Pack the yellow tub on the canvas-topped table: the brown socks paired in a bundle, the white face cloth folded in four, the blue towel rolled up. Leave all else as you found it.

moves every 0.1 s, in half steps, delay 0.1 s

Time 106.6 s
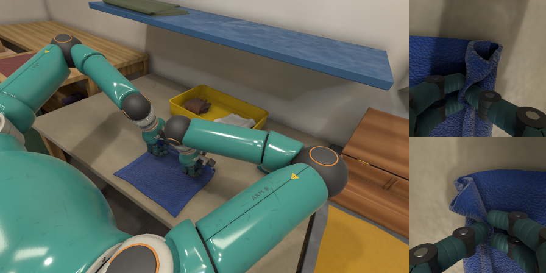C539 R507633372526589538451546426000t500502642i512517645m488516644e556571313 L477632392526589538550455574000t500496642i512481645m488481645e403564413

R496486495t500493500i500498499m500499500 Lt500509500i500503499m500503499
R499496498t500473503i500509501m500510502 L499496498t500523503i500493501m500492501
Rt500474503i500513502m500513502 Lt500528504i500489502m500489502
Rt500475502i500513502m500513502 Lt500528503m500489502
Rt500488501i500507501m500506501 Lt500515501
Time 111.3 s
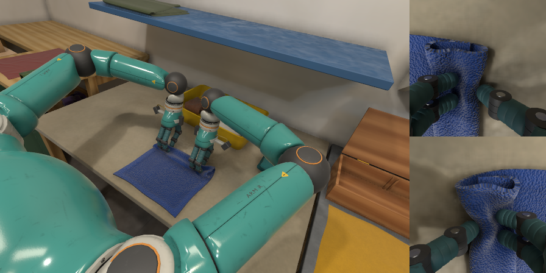C539 R509635376494599490444489418015t500494646i512526647m488527647e554576319 L480634397493599491556511582016t500506646i512473647m488473647e411570413

Rt500501500 Lt500495500
Rt500510495i500490498m500490498 Lt500492495i500510497m500508498
Rt500519488i500482494m500482495 Lt500483489i500518494m500517495
R501506502t500523484i500476492m500477493 Lt500478484i500525491m500523492
R500496497506502498500 L499496498505500496500t500482488i500520494m500519494
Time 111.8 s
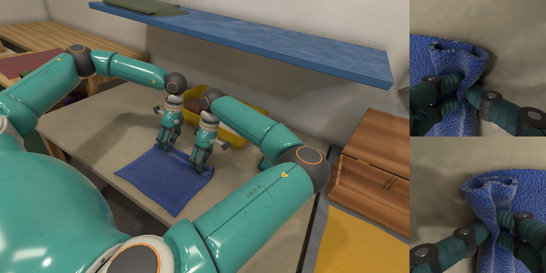C539 R509636375494599490445489418001t500503641i512522645m488522645e554576319 L480634397493599491556511582001t500497641i512479645m488479645e411570413

R496486493510502494500t500517488 L494484492509498492500
R490472485517500489500 L487470482515498490500i500518494
R484462474520500486500 L481462474520500486500t500482488
R479466465524500485500 L476466465523500484500
R472480461524500485500 L473478458523500484500
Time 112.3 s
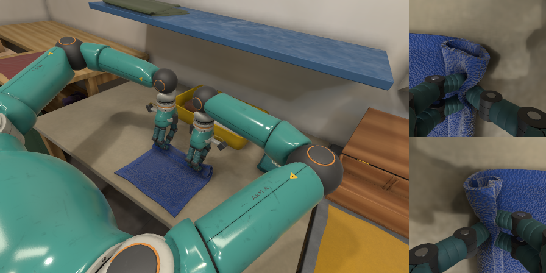C539 R506629371504600506444507418000t500503641i512520645m488520645e556570313 L477627392504600506556493583000t500498642i512481645m488481645e404564413

R471496459523500486500t500518488m500483494 L472494453520500486500m500517494
R472508461518500487500 L470508455517500489500t500481487e492482494
R474520459511500491500e498496501 L471520456512500493500
R475526464506500495500e495498507 L474524459507500496500i500518493
R480524473 L479524468
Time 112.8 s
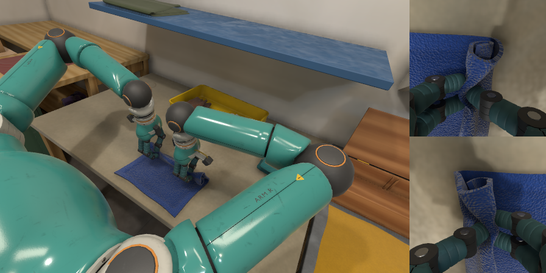C539 R499631360514597520445525420000t500503642i512520645m488520645e556568312 L469630381514597520554475580000t500498642i512481645m488481645e402560412

R486518480 L485518479
R494510490 L494510490
hold
hold
hold
R497496497t500514490i500483494m500485495 L497496497t500485490i500515495m500514496
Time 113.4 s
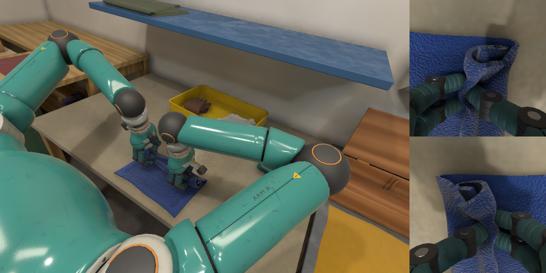C539 R497634358514597521445525420000t500503642i512520645m488520645e556569313 L468632378514597520554476580000t500498642i512481645m488481645e402561412

R496492493t500496499i500493498m500495498 L495492494t500503498i500505498m500505499
Rt500476503i500505501m500505501 Lt500524503i500494501m500494501
R499498498t500474503i500510501m500510501 L499498498t500526503i500490501m500489501
Rt500470503i500512501m500511502 Lt500529503i500488502m500488502
Rt500484501i500507501m500506501 Lt500515501i500493501m500493501
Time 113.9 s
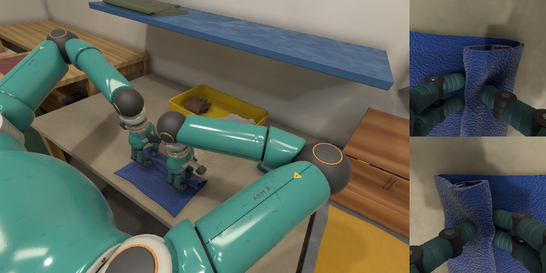C539 R496633357514597520445524420028t500480645i512525646m488525646e556568313 L467631377513597520554476580028t500520645i512475646m488475646e402560412

Rt500493500i500502500 Lt500506500
hold
Rt500501500
hold
hold
R497488497 L499488496
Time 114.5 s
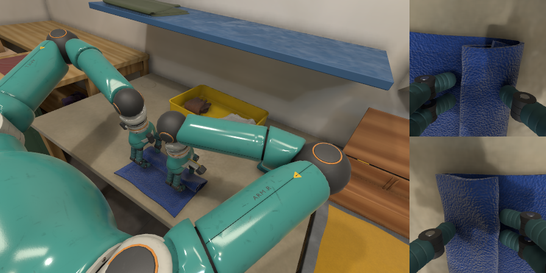C539 R496632357514597520445525420042t500470645i512529646m488529647e556568313 L467631377514597520554476580042t500530645i512471647m488471646e402560412

R495474494 L496474493
R496462495 L495462494
R500460500498500501500 L500460500498500501500
R510470512492500506500 L510470515491500505500
R516488523483500511500 L519488529485500510500
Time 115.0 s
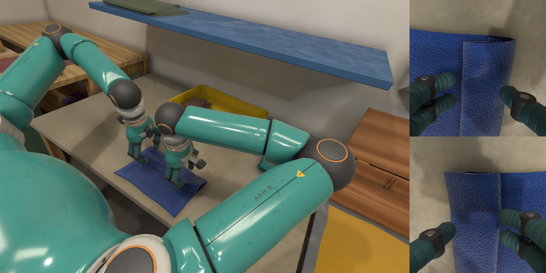C539 R496624356513597520445523420042t500470645i512529646m488529647e556564311 L466623377513597519555477581042t500530645i512471647m488471646e400557411

R519500529476500515500 L522500536479500515500
R517504527473500517500 L521504535473500517500
R518504524473500517500 L520506530473500517500e514516504
R516508523476498518500 L519510529474500516500
R513522518480498514500 L514522523480500514500
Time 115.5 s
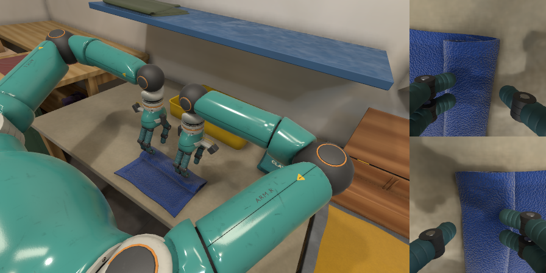C539 R500624363498600497444496417042t500470645i512529646m488529647e556570313 L472623384498600497556504583042t500530645i512471647m488471646e403562412

R509536511486500509500e496522514 L508536516486500509500
R502544506e499520508 L505542506
R501542502e503518503 L500542500
R502534499e501512502 L499534498
R500522500500500500500e502510499 L500522500
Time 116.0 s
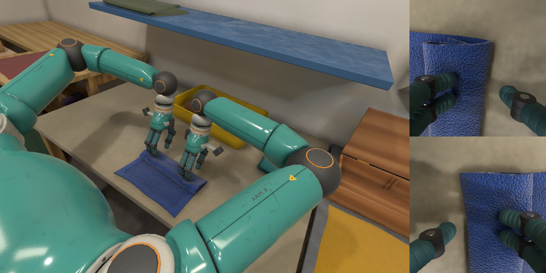C539 R502634365492599489445486418042t500470645i512529646m488529647e556575315 L473633387493599488556514582042t500530645i512471647m488471646e406568414

L500510500
L500508500m500501500
hold
Li500501500
Rt500503500i500497500m500496500 Lt500496500i500504500m500504500
Rt500504500i500496500 Lt500495500
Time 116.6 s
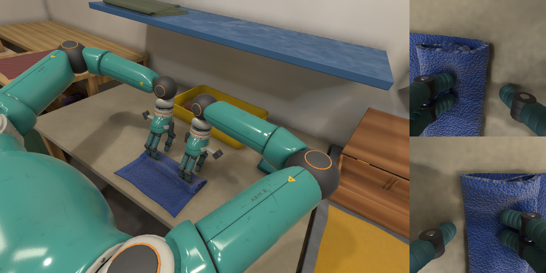C539 R502635365492599488445486418042t500470645i512529646m488529646e556575315 L473634387493599488556514582042t500530645i512471646m488471646e406568414

Rt500504500m500496500
Rt500504500i500496500m500496500 Lt500495500i500504500m500504500
Rt500504500m500496500 Lt500496500
Rt500504500i500496500m500496500 Lt500496500
Rt500504500i500501500m500501500 Lt500496500i500504500m500499500
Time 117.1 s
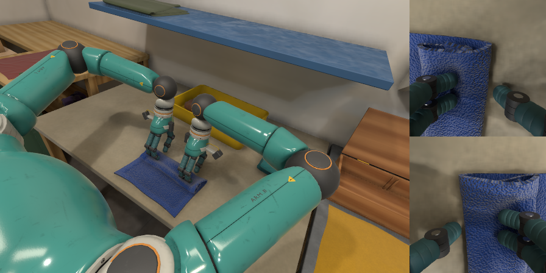C539 R501635364492599488445485418034t500476645i512528646m488527646e556575315 L473634386493599488556514582032t500523645i512473646m488472646e406568414

Rt500504500 Lt500496500
Rt500504500 Lt500496500i500499500
Rt500504500 Lt500496501i500499501m500499501
Rt500504501i500501501 Lt500496501
Rt500504501m500501501 Lt500495500i500499501
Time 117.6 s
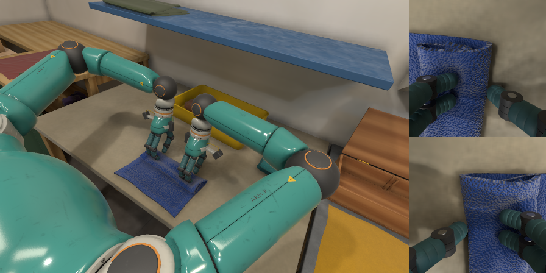C539 R502635365492599488445486418029t500482645i512529646m488529646e556575315 L473634387493599488556514582028t500517646i512473646m488471646e406568414

Rt500504500 Lt500494499
Rt500506499 Lt500494499
Rt500506499 Lt500495500
Rt500505500 Lt500496500
Rt500504500 Lt500496500
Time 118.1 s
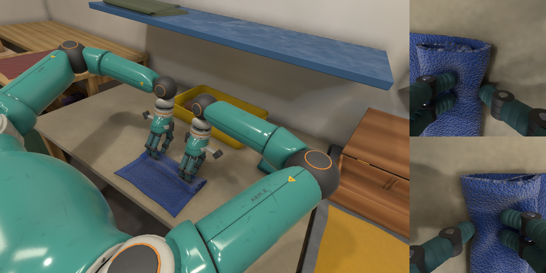C539 R502635365492599488445486418022t500490645i512530646m488529647e556575315 L473634387493599488556514582020t500509645i512472646m488470646e406568414

Rt500504500 Lt500495500
Rt500505500 Lt500496500
Lt500496500
Rt500504500 Lt500492496i500508499m500508499
Rt500504498i500496499m500495499 Lt500483489i500516496m500517496
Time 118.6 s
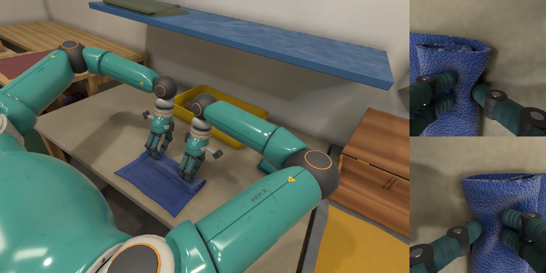C539 R502635365492599488445486418016t500496645i512530646m488529647e556575315 L473634387493599488556514582014t500502645i512472646m488471646e406568414

Rt500513492i500487497m500487497 Lt500477484i500523493m500523493
Rt500521486i500479494m500479494 Lt500483488
R503506503t500519487i500479494m500479494 L502506506t500485490
R508500509 L506500510
R510490512503500497500t500514491 L507490515504500499500m500518495
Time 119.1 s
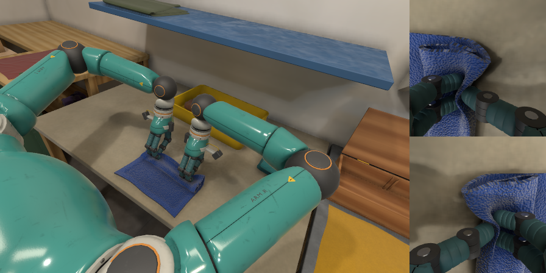C539 R502635365492599488445486418000t500506639i512522645m488522645e556575315 L473634387493599488556514582000t500494640i512478645m488477645e406568414

R503478503509500492500i500484495m500483495 L502478506510500494500
R494468490518500487500i500484495 L493468488518500490500i500518494
R483466473526502484500t500515490i500483494m500483494 L480466470524500485500t500484489i500518494
R475472464527502483500t500516490m500482494 L474474459527500483500m500517494
R471488459521500485500 L470486455521500485500i500518494
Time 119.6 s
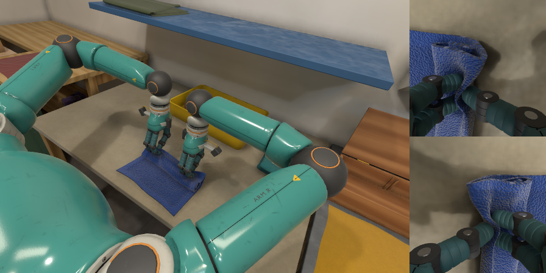C539 R500629362502600503444503418000t500506640i512521645m488521645e557569312 L471627384501600502556497583000t500494641i512479645m488479645e402561412

R471502459517500489500 L469500453515500490500
R472514461509500492500t500516489i500483494e495488504 L470512455510500494500
R475520464505500496500i500482494 L473520458i500518494e507494496
R480520470 L477522467e509498498
R486518477 L486518477500500500500
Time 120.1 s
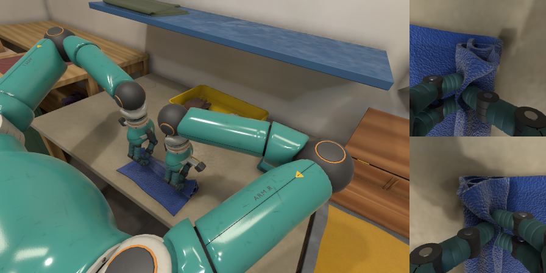C539 R493631352510598514444517419000t500506641i512521645m488521646e555567313 L464629373509599514555484582000t500494641i512479645m488479645e402559412

R494512490t500517489 L493512488
hold
Rm500481493
hold
Ri500481493
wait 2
